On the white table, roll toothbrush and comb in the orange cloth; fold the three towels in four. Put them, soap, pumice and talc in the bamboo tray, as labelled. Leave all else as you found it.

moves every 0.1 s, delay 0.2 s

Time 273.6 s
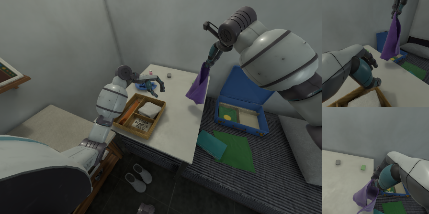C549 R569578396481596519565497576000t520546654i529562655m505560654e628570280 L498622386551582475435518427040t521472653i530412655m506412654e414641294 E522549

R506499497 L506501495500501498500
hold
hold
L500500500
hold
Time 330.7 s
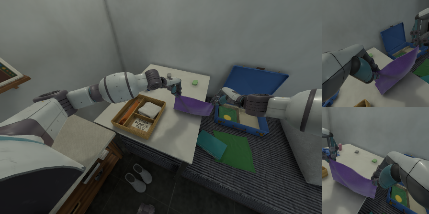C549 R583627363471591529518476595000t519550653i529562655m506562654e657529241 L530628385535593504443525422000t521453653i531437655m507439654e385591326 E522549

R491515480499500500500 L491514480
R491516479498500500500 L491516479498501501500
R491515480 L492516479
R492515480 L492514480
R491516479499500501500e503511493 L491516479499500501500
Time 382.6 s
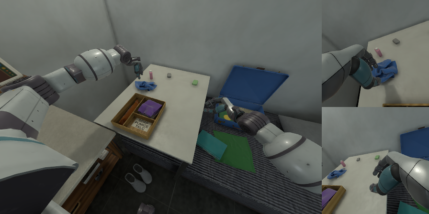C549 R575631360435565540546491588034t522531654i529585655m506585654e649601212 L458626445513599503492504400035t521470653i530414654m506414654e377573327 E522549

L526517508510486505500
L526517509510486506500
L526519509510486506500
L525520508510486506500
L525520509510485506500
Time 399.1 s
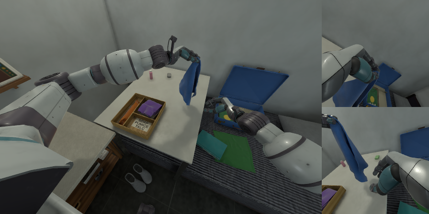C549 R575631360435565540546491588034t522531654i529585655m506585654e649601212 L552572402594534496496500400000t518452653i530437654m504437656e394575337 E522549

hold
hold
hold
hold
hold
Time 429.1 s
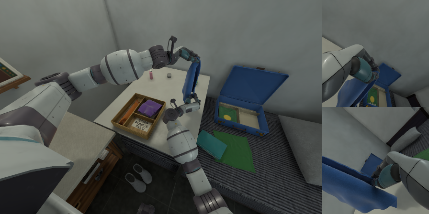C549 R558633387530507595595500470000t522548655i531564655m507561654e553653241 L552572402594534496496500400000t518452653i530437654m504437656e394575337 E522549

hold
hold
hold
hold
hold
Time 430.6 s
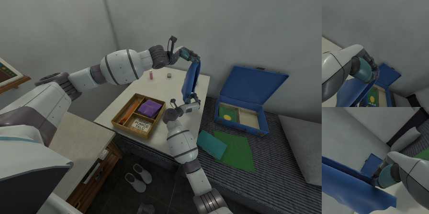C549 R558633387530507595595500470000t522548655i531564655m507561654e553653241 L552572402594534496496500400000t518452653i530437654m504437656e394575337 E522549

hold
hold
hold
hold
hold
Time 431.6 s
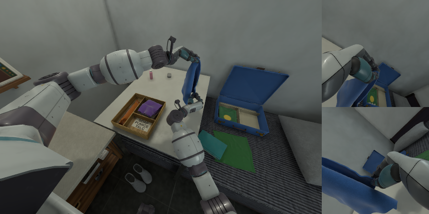C549 R561631387515509598599499485000t522548655i531564655m507561654e564654235 L551573402594533494493500400000t518452653i530437654m504437656e393575337 E522549

R515492497498482499500 L496503503500503499500
R516491498498481500500 L497502503500503499500
R516491498498481500500 L498503502500503499500
R517491497498482500500e557480485 L498502502500503499500
R516492497497482500500 L497503502499503499500
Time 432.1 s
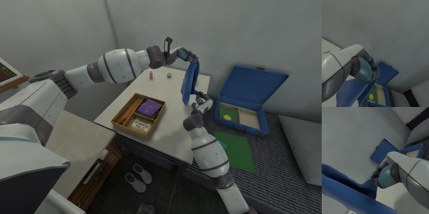C549 R567627386486512598599499514000t522548655i531564655m507561653e583652227 L550574403594532489489500401000t518452653i530437654m504437656e392572337 E522549

R516491499497481499500i497477490 L496502502500503499500
R515490500497481499500 L496504503500503499500
R516490500497482498500 L496505505500503499500
R516489501497482498500e559454499 L497504506500503499500
R517488502497481498500 L497505505501503499500
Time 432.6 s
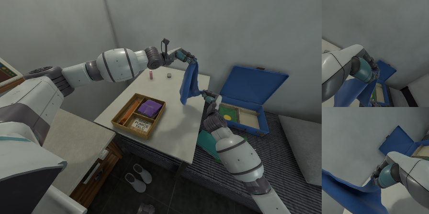C549 R573623385456517588589499545000t522549654i532564656m507561653e611640222 L548575404594530484483500401000t518452653i530437654m504437656e390568337 E522549

R517487503496481497500 L497506506501504499500
R516486503496482497500 L497508506501504499500
R516485504496483496500 L496506508501503498500e502468506
R515487504496485496500 L498507507501502498500e505462508
R513487504497486497500 L498504507501502498500e508458508
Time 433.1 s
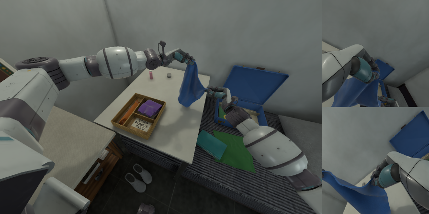C549 R580618386432524569571498570000t522549654i532565656m507561653e638615223 L547579407593528479477502403000t518452653i530437654m504437656e390560339 E522549

R511490503497488497500 L496506505501503499500e509460507
R511489503497489497500 L495505506e508468505
R509491503497490497500 L496505505500502500500e508477504
R508490504498491496500 L498504504500502500500e509483504
R509491504498492496500 L498504505501502500500e508485503
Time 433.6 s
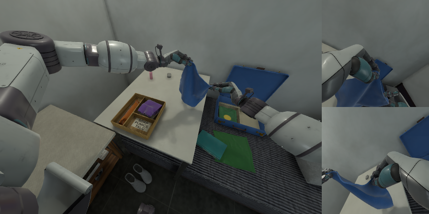C549 R585612387419530550552498585000t522549654i532565656m507561653e654579232 L545582410593526475473505404000t518452653i530437654m504437656e394539343 E522549

R509490504498492495500 L498505505501502499500e508489503
R508489504498491494500 L498505505501502499500
R508489505497492492500 L498506506501503499500
R508488507497492490500 L498507507501503498500
R506488507497493488500 L498507508501503498500
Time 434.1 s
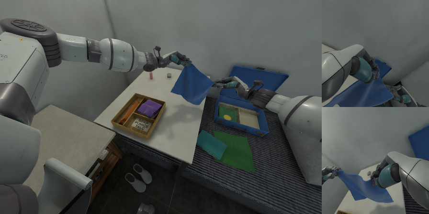C549 R588608389416538538540497592000t522549654i532565656m507561653e657558240 L544584413593525472470507405000t518452653i530437654m504437656e397535344 E522549

R506488508498494486500 L498508507501503498500
R504487508499496484500 L498506507502504498500
R503488508499498483500 L498507507502503498500
R502489507499499482500 L500507506501503498500
R501489507500499482500 L500508506501503498500
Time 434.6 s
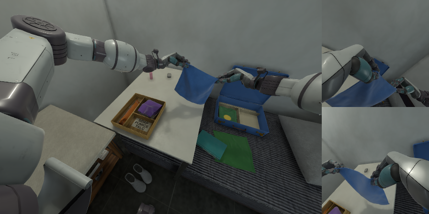C549 R592603393426560529529490595000t522550654i532565656m507561653e652527251 L543588417592522467464511407000t518452653i530437654m504437656e404534347 E522549

R501489508500500482500 L499507507502503497500
R501490508500500481500 L499507507502503497500
R500490508500500481500 L499507506501504498500
R500490508500500482500 L499506507501503498500
R500490508500500482500 L499507507501503498500
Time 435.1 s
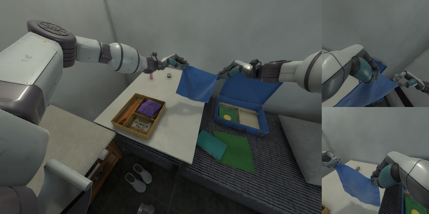C549 R594599396446579529524481595000t522550654i532565656m507561653e645511257 L542591419591519462459515410000t518452653i530437654m504437656e408537349 E522549

R501490508501500481500 L500508506501503498500
R501492506500500485500e479475511 L500505505501503498500
Re489488506 L500503502
hold
R501501499500500499500
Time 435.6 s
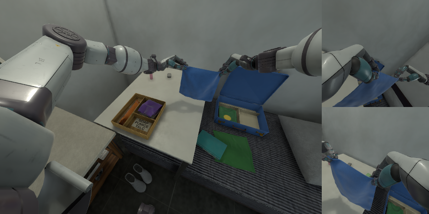C549 R596595400471591530518474595000t521550654i532565656m507561653e632493264 L542595422589516457455518413000t518452653i530437654m504437656e415541351 E522549

R500500500
hold
hold
hold
L500500501
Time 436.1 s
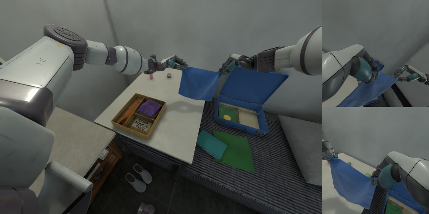C549 R596595400471591530518474595000t521550654i532565656m507561653e632493265 L542595422589517457455518413000t518452653i530437654m504437656e415541351 E522549

hold
hold
L499500500
hold
hold
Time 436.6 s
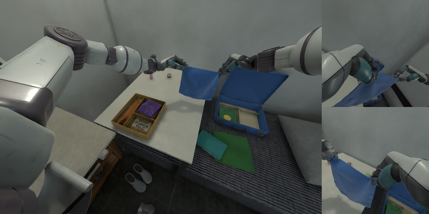C549 R596595400471591530518474595000t521550654i532565656m507561653e632493265 L542595423589517457455517413000t518452653i530437654m504437656e415541351 E522549

hold
hold
hold
hold
hold
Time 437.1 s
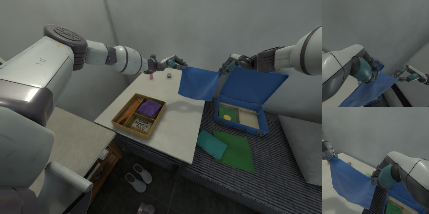C549 R596595400471591530518474595000t521550654i532565656m507561653e632493265 L542595423589517457455517413000t518452653i530437654m504437656e415541351 E522549

hold
hold
hold
hold
hold
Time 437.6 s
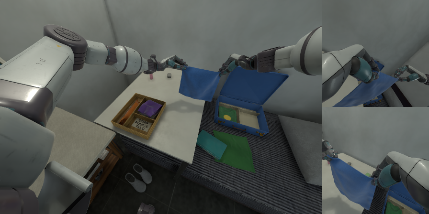C549 R596595400471591530518474595000t521550654i532565656m507561653e632493265 L542595423589517457455517413000t518452653i530437654m504437656e415541351 E522549

hold
hold
hold
hold
hold
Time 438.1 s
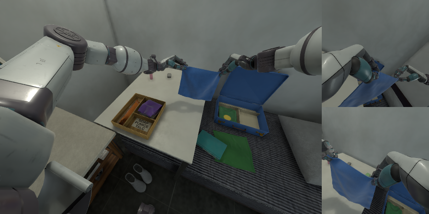C549 R596595400471591530518474595000t521550654i532565656m507561653e632493265 L542595423589517457455517413000t518452653i530437654m504437656e415541351 E522549

hold
hold
hold
hold
hold
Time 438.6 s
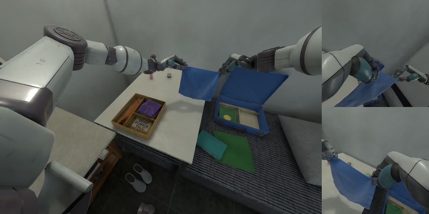C549 R596595400471591530518474595000t521550654i532565656m507561653e632493265 L542595423589517457455517413000t518452653i530437654m504437656e415541351 E522549

hold
hold
hold
hold
hold
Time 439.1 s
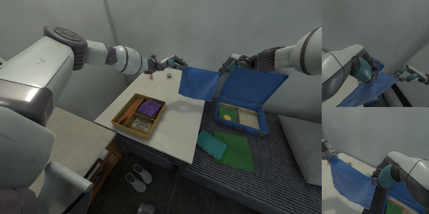C549 R596595400471591530518474595000t521550654i532565656m507561653e632493265 L542595423589517457455517413000t518452653i530437654m504437656e415541351 E522549

hold
R500511502499500501500 L500511501502500501500e498513500
R499522504498500501500 L499522503504499503500e498522500
R499529505497500501500 L498530504504499503500e500522500
R499524506497500500500 L499524504504499502500
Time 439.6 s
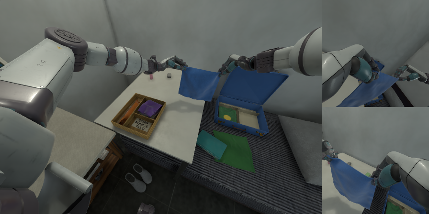C549 R596600401470591528518476595000t521550654i532565656m507561653e632496267 L542600423589520458455519413000t518452653i530437654m504437656e414546351 E522549

R497525498 L498525497503499504500
R495523491499500500500 L495521490503499504500
R495520485 L494519485503499504500
R493519482 L493519481502499504500
R493518481e513514491 L492517481502499504500
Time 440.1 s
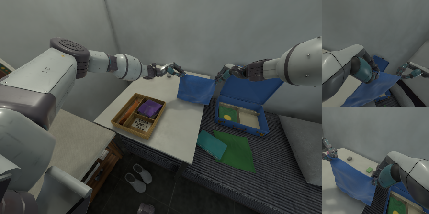C549 R594611399470592525518479596000t521550654i532565656m507562653e632501269 L540611421588527461455521413000t518452653i530437654m504437656e413550350 E522549

R491516480e512511490 L491516480
R491515479e513513489 L491515479501500502500
R491516479 L491515478
R491515479 L491514479501500502500
R491515478e516521485 L491514478501500502500
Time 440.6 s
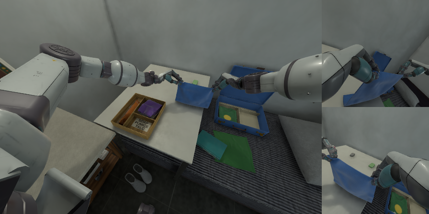C549 R590621387470592526518479596000t521550654i532565656m507562653e641510263 L535620410587533463455521413000t518452653i530437654m504437656e403554346 E522549

R491515478e517526484 L491515478501500502500
R491515479e516526484 L491514478500500502500
R491515479e515526484 L491514479500500502500
R491515478499500501500e513526485 L491514479501500502500
R491515478e512521484 L491514479501500502500
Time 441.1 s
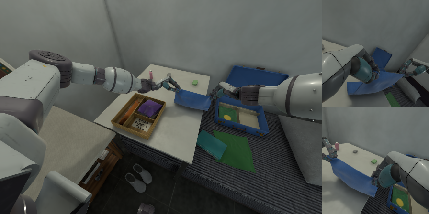C549 R584628376470592526518479596000t522550654i532565656m507562653e649523255 L531628398586536464455521413000t518452653i530437654m504437656e394557341 E522549

R491514479499499500500e509516487 L491513478500500502500
R491514479499499500500e506514491 L491514478500500503500
R491515478e506512491 L491516478500500503500
R491514479499500501500e506512490 L491513479500500503500
R491515479498500501500e505513491 L491513478500500503500
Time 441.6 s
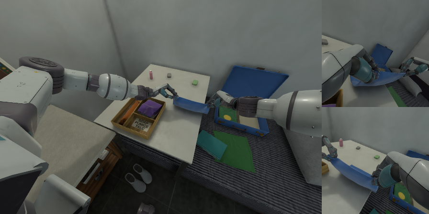C549 R580636364470592524517481597000t522550654i532565656m507562653e654532249 L526636387585541466455519413000t518452653i530437654m504437656e386561336 E522549

R491514479e503511494 L491513478
R491515479499500500500 L492514479500500502500
R495509487 L495508487
hold
R500500500
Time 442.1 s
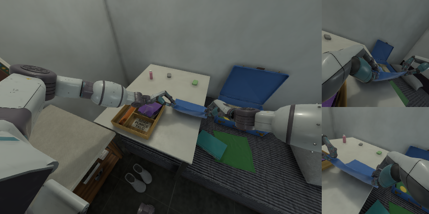C549 R576642354469593522518482597000t522550654i532565656m507562653e656537245 L522642377583544466455518413000t518452653i530437654m504437656e380565332 E522549

hold
hold
hold
hold
L501500499
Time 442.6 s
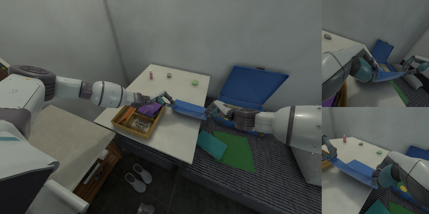C549 R576643354469593522518483597000t522550654i532565656m507562653e656538244 L522642377583544466455518413000t518452653i530437654m504437656e379565331 E522549

hold
hold
hold
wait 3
R504503508496500500500e496496508 L503502508497500502500
R507505517493500501500e492492516 L506505517494500504500
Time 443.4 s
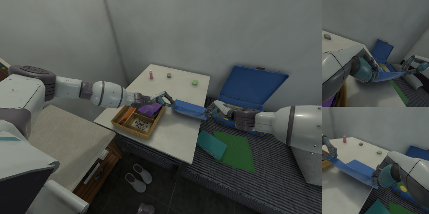C549 R576642354469593522518483597000t522550654i532565656m507562653e656538245 L522642376583544466455518413000t518452653i530437654m504437656e380565331 E522549

R509506523492500502500e490489520 L508506522494500505500
R509508522491500502500e488488523 L508508521493500506500
R508507520491500501500e486487525 L507507521493500506500
R508504520492500501500e484484526 L507504521494500505500
R508507519492500501500e481483528 L507507519493499505500
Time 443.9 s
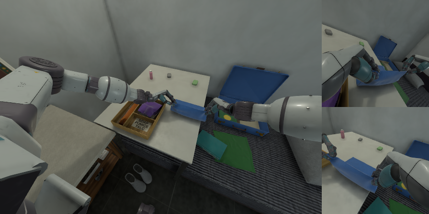C549 R579646362467594510518496598000t522550654i532565656m507562653e650532255 L525645385580546461454505412000t518452653i530437654m504437656e391557340 E522549

R508507520492500501500e478481530 L507508519493499505500
R507507520492500501500e475480531 L507507519493500504500e527490512
R507508519492501501500e473481532 L507509518494500504500e525495510
R507507518493501501500e476488527 L507507517494500504500e523496509
R507507516494501501500e487504517 L506507515495500504500e522497508
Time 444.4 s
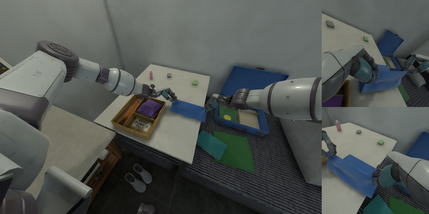C549 R583650371465594497517509598000t522550654i532565656m507562653e641525268 L528649394577546455454491412000t518452653i530437654m504437656e403551347 E522549

R507509515493500501500e499524506 L505508515495500504500e522498507
R508511516492500501500e504537502 L507510515495500505500e524500507
R508513516492500501500e503542502 L508511517495500505500e525502507
R507515516492500502500e499542504 L507513517494500505500e526504506
R507515517492500502500e493538508 L506512517494500505500e526505505
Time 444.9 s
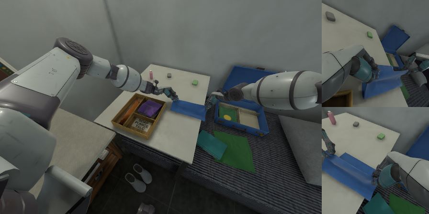C549 R586654380463592485518523596000t522550654i532565656m507562653e636531275 L532653403574546450455479413000t518452653i530437654m504437656e416550351 E522549

R506514517492500501500e487531513 L506511517495500505500e527506504
R506515516492501501500e483527516 L505512516496500505500e529506504
R506515516493501501500e480524518 L506511516497501505500e529507504
R507515516494500501500e478523518 L507510516497501505500e526510502
R507516516494500501500e475524519 L506512515497501505500e524514501
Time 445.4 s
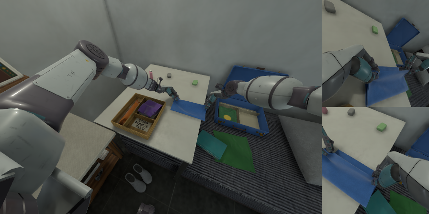C549 R590663389460586470517539590000t522550654i532565656m507562653e629553282 L535660412569547445457466417000t518452653i530437654m504437656e433554354 E522549

R505512514495500501500 L505509513498500504500e521512502
R502507507497500500500 L503505507e511506501
R501501502 Le503501501
hold
L500499499500500500500
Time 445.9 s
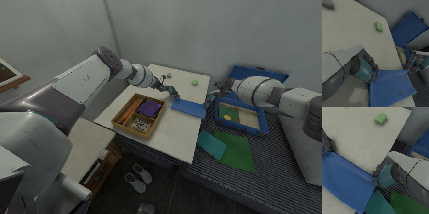C549 R592668394458583462516547587000t521550654i532565656m507562653e620561288 L537665417565549442458460419000t518452653i530437654m504437656e441559354 E522549

L500501500
hold
hold
hold
L500498500
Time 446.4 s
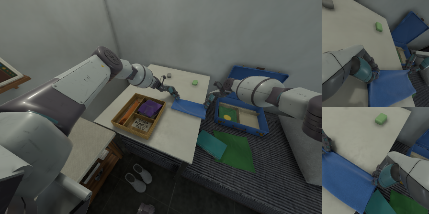C549 R592668395458583463516547587000t521550654i532565656m507562653e620561289 L537665418566549442458460419000t518452653i530437654m504437656e441559354 E522549

R501499500t503525489i497483492m500497497 Lt506477491i499513494m503508494
R501499501t501507496i498501499m499507500 L500499501t504494497i499498499m502495498
Rt500490499i498511499m499515501 L500499501t503508500i499483502m501486500
R500499501t500485500i499515500m500516502 Lt503512500i499482501m500485499
R500498501t501484500i499512498m500513501 L500498500t502514501i499486499m500488499
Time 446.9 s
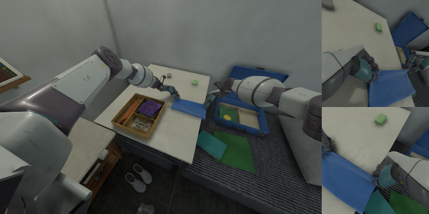C549 R592668395458583463516547587000t521551653i531567656m506564653e620561289 L537664418566549442458460419000t519452653i531436654m505434656e441559354 E522549

Rt500491500i500506499m500505500 L500498500t500507501i500496499m500495499
R500499501t500498500i500500499m500501500 Lm500499500
Lt500499500i500502500m500501500
R500500500
Ri500499500m500499500 Li500501500
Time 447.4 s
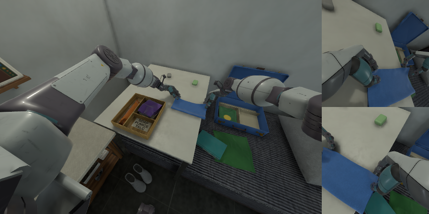C549 R592667396458583463516547587024t521536653i530580654m506580654e620561289 L537664418566549442458460419024t521464653i530420655m505420654e441558354 E522549

hold
L500499501
R502498502 L499497504501501500500
R505496505501500500500 L499495507
R506494506502500499500 L499494509502502500500e500503500
R506494506502500499500 L498494508502502501500e498503500
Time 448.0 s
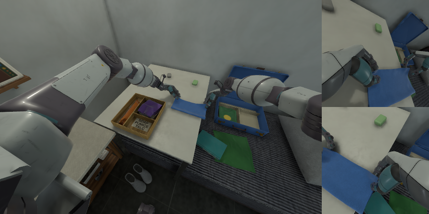C549 R593666396459583463516546587023t521536653i530579654m506579654e620561289 L537662420565549442457460419022t521463653i530421655m506420654e442558354 E522549

R506493504504498499500 L497493508503502501500
R507492502505496498500 L497489509504502501500
R509491498507494497500 L496488507504502501500
R508490495509492497500 L495486506504503502500
R510487494511490496500 L493484506505504502500
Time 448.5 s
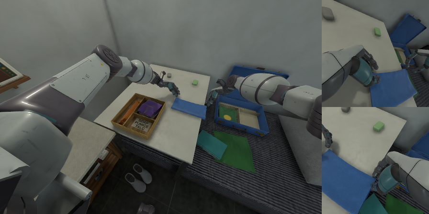C549 R597663398462587467514540590023t521536653i530579654m506579654e622559288 L536659424562553442455464418022t521463653i530421655m506420654e442557354 E522549

R509487493511489496500 L493483506505504502500
R510488493511489496500e520489481 L492484506505503502500
R510489492512489496500 L493483507505503502500e491491500
R510487493512489496500 L493484506505504502500e492492500
R509488493510490496500 L494484506504504502500
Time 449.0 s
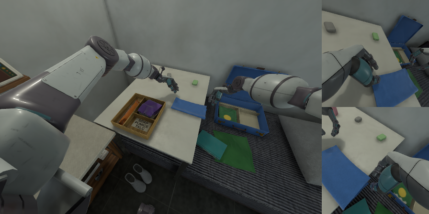C549 R603656395476595481496519598023t521536653i530579654m506579654e634553277 L531650427556561444451470418022t521463653i530421655m506420654e438550355 E522549

R505494495506494497500 L496491503503502501500
L499496502501501500500
L500501500
hold
hold
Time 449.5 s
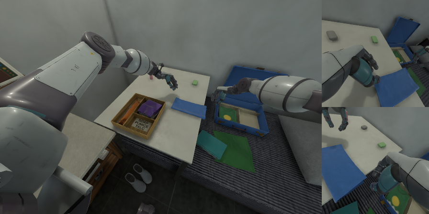C549 R606653394481598489487509599023t521536653i530579654m506579654e639551272 L530646429553564445448473419022t521463653i530421655m506420654e437547355 E522549

hold
R502503495506495500500t500496500i500505500m500505500 L489492502502501502500
R504506490513491500500t500492500i500508500m500508500 L477485505504502504500
R506508487515490500500t500489500i500511500m500511500 L471480507505502505500
R505506488515490500500t500489500i500511500m500511500 L473481506505502505500e480483497
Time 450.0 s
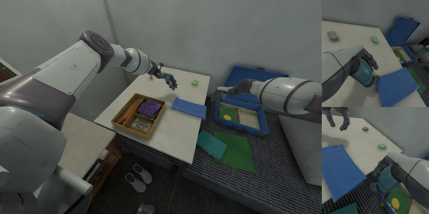C549 R606655392482598496481501598030t521533653i530583654m506583654e642555267 L525643430551567446448474419022t521463653i530421655m506420654e434543354 E522549

R504507488515490500500t500491500i500508500m500509500 L473482507505503505500e481485497
R504509488516490500500t500495500m500505500 L472483508505503505500
R504509489516490500500 L472483507504503505500
R505508489515490501500 L473481507504502504500e480487495
R505508489515490501500 L472482506504502505500e481488495
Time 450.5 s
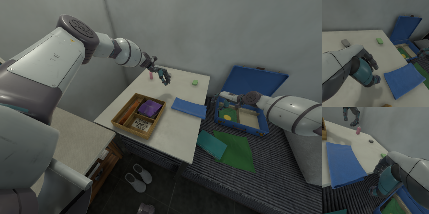C549 R608658387481596520463475589053t521521653i530595654m506595654e649572250 L510634433542576450447477419022t521463653i530421655m506420654e425534353 E522549

R504510488515491501500 L470484505504503505500e483488495
R502509490515491502500 L469483506504503505500e481489494
R502511490514491502500 L466487504503502505500e480493495
R500512491514491503500 L463489504501502505500e481493493
R498510492514491504500 L461488504501502505500e480495493
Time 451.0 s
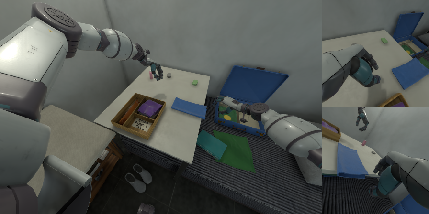C549 R610661383475589538451454574054t521521653i530595654m506595654e647591238 L495626436534582455446478419022t521463653i530421655m506420654e416529350 E522549

R497514492512492505500 L458493502500501506500e480497493
R495513493512492506500 L455493501499501506500e478500492
R493513494511492506500 L453493501498501506500e479502492
R492515494511492507500e471532505 L450497501498501507500e479506492
R492514495510493508500e467533509 L450497500498501507500e481506492
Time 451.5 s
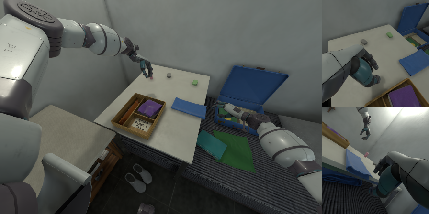C549 R608667379462576553446435553054t521521653i530595654m506595654e637611232 L473622437525585455446473420022t521463653i530421655m506420654e404527346 E522549

R491515495510493508500e466528514 L449497500497501507500e482507492
R491514496510492507500e468521520 L449496500497501506500e485505493
R491515495509492507500e469516525 L449498499497501507500e487507494
R491516495509492507500e472509528 L449498500497501507500e488507494
R491513496509492507500 L453497500498501506500
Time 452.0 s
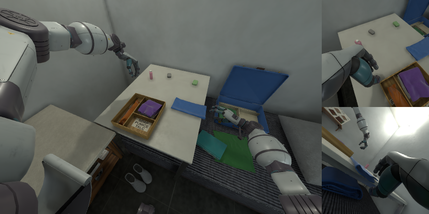C549 R603674376444557560450419530054t521521653i530595654m506595654e618627240 L442620437513586450449463422022t521463653i530421655m506420654e392530341 E522549

R493509498505495504500 L470499500498501504500
hold
L501499500
hold
R500500499
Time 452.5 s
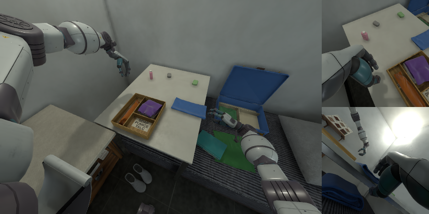C549 R601677375436548560454414519054t521521653i530595654m506595654e612628248 L429619437508585448451458424022t521463653i530421655m506420654e390532340 E522549

hold
hold
hold
hold
R496499503t500503500i500499500m500499500
